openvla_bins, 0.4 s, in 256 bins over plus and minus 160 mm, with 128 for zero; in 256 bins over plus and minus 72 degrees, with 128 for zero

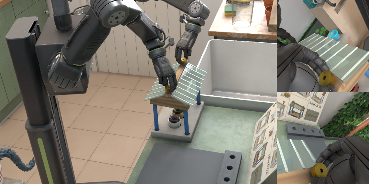R 111 -18 1524, 8 84 53, 41 46 -79, 23, tips 12 22 104, 20 56 105, 5 58 105, -9 36 47, -18 35 43. L 181 -131 1691, 8 84 53, 64 -46 62, 23, tips 13 -21 104, 20 -57 105, 5 -57 105, -8 -35 47, -18 -35 42. Base. Camera 1043, -8 -84 -53

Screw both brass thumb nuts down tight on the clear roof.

127 127 128 123 66 90 97 128 124 128 128 131 128 128 132 128 128 128 128 128 128 128 128 127 128 122 60 85 105 128 132 128 128 124 128 128 123 128 128 128 128 128 129 130 128 128 128
